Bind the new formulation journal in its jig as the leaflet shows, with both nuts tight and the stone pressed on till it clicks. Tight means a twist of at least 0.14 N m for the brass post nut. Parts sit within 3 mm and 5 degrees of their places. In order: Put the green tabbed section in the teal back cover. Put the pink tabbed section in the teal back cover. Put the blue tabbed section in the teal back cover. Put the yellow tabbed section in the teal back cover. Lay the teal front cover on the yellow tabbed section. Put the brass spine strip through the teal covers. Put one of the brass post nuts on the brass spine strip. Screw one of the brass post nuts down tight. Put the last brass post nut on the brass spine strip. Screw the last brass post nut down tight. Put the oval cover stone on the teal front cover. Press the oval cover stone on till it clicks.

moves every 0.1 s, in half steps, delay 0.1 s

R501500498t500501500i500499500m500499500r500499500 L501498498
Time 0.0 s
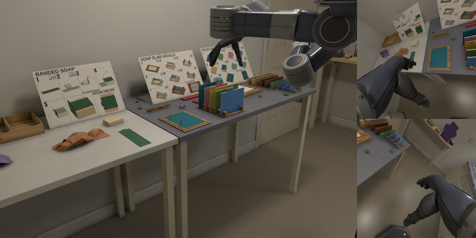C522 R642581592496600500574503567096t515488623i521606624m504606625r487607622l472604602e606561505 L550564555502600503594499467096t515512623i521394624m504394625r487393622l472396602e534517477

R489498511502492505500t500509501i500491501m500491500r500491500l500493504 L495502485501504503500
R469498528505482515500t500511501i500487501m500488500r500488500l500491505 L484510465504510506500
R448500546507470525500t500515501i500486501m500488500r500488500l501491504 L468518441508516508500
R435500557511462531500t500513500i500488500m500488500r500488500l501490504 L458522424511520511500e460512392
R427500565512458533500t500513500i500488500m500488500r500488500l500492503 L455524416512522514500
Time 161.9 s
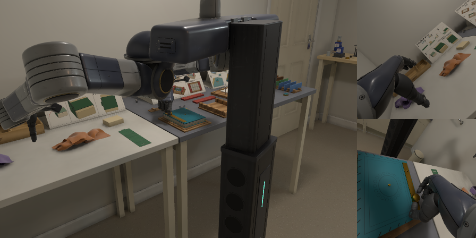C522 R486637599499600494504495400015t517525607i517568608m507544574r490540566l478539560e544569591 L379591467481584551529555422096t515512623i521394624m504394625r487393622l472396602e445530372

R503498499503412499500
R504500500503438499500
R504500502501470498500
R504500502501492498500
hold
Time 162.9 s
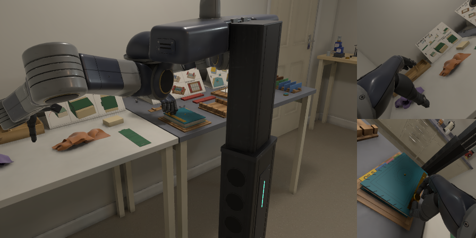C522 R487637599504600496566495425010t517529607i517565608m507544574r490540566l478539560e529565590 L379591467481584551529555422096t515512623i521394624m504394625r487393622l472396602e445530372

hold
Rt500499499i500497499
Rt500501498i501493498m500500498r500500498l501500498
Rt501505497i502490497m500500497r500500497
R503498499500516500500t501506497i502491496l501500497e502500501
R500500500500544500500t501507497i502490496m500500497r500500497
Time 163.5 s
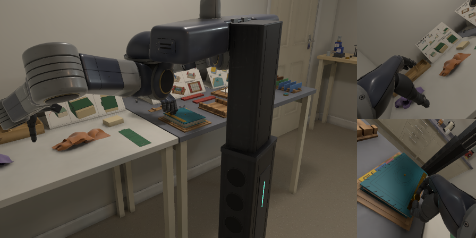C522 R487637598504600496565495424008t517530606i518563608m507544571r490540564l479539558e530565590 L379591467481584551529555422096t515512623i521394624m504394625r487393622l472396602e445530372

R501500503502570501500t501508497m500500497r500500497l501500498e541510505
R501500503502588501500m500500497l501500498
R501500503499598502500m500500497r500500497l500500498
R501500503499600502500m500500497l500500498e596522495
R501502503500600500500
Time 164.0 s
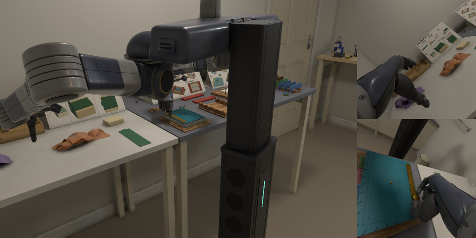C522 R486637599500600495495495400008t517531606i518563608m507544567r490540560l479539555e544569591 L379591467481584551529555422096t515512623i521394624m504394625r487393622l472396602e445530372

R501502503500600500500m500500497r500501497l500501498e606524476
R501500503499602502500e607520468
R503502503501602503500
R503500503501598503500m500501499r499501499l500501499e594508458
R503500503500592500500
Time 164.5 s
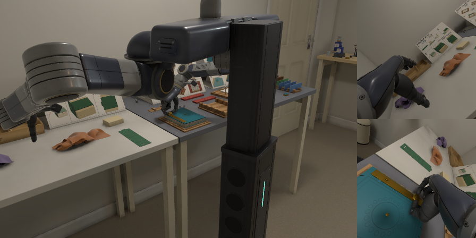C522 R487637599496600498416495446008t518531606i518563608m507544564r491541557l479540552e573574584 L380591467481584551529555422096t515512623i521394624m504394625r487393622l472396602e445530372

R503502503500584500500
R504502502502576501500r500501499l500501499e541468485
R503502497500568500500e528474490
R504504495500562500500e520504485
R502504494500558500500
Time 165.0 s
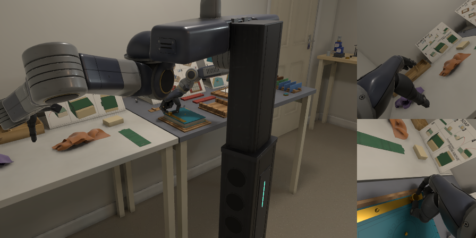C522 R487637600495600501402495517008t517530607i519561607m507545563r490542556l478542551e587569577 L379591467481584551529555422096t515512623i521394624m504394625r487393622l472396602e445530372

R502504496500558500500
R502504496500560500500
R502504496500564500500
R501504498501570498500
R501502498501582498500
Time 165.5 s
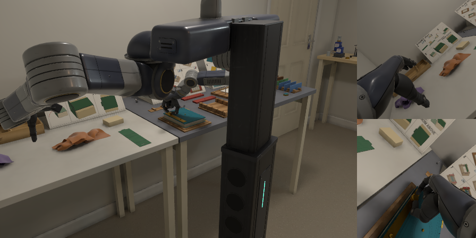C522 R487637600496600503428494569007t516531607i519561607m507545563r490542556l478542551e588584569 L380591467481584551529555422096t515512623i521394624m504394625r487393622l472396602e445530372

R501502498501590498500
R500504500501584498500e414562492
R498504499501564498500t504508496i501493497r500501500
R500504500501532498500
hold
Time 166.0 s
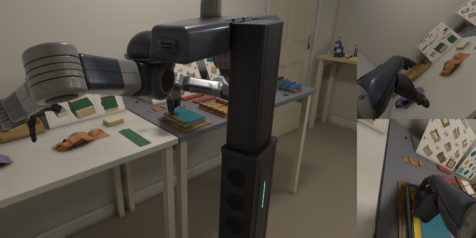C522 R488637599499600506488494599007t515531607i519561608m507545563r490543556l478542551e570603564 L380591467481584551529555422096t515512623i521394624m504394625r487393622l472396602e445530372

hold
Rt503505497i500495498
Rt500501500i500499500
R499504502499494497500t500499500i500501500
R499504502499484497500t500497501i500503500
R499504502498466499500t500495500i500504500
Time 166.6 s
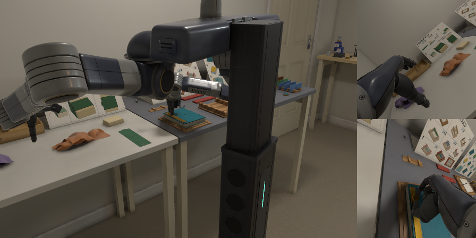C522 R488637599499600506487494599008t514531607i518561608m507545563r490543556l478542551e569603564 L379591467481584551529555422096t515512623i521394624m504394625r487393622l472396602e445530372

R501504503498446499500t501495501i500505500e557466505
R504504502501424498500t501496500
R504502500501408498500e577418522
R504500500500412500500t500499499
R504500500497424501500t501501500i499501500m500499504r500500503l500500502
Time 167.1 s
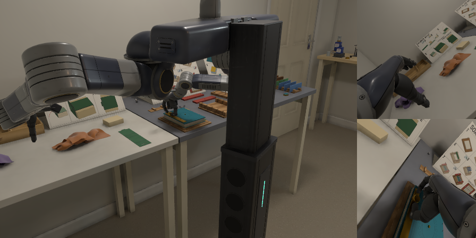C522 R487637600497600504435495576016t515524607i518567608m507545563r490543556l478542551e584591567 L379591467481584551529555422096t515512623i521394624m504394625r487393622l472396602e445530372

R503500499497432501500t501502500m500500506r500499504l501498505
R502498501500436500500t502502500m500500506r500496505l501497505
R501498503502440501500m499500506r500498506l501498505
R501498503500442500500m499499505r500500504l500500503
R500498500500436500500m500499504r500501503l500500503
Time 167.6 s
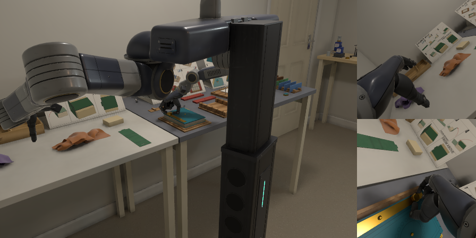C522 R487637600496600501402495521015t517526607i517568608m507544570r490540562l479539556e588568577 L379591467481584551529555422096t515512623i521394624m504394625r487393622l472396602e445530372

R499498497499428502500r500500502
R500498496499418502500m500500501
R499500497500408500500r500499501e427516534
R499500497500400500500r500500501
R499498497500396500500e394488544
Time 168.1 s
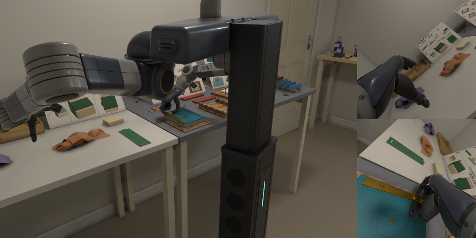C522 R487637600496600498413495451014t517526607i517568608m506543574r490540565l479539559e577573582 L380591467481584551529555422096t515512623i521394624m504394625r487393622l472396602e445530372

R500498496500402500500
R501498498500414500500e401478527
R503500499501442498500
R503498499501476498500
hold
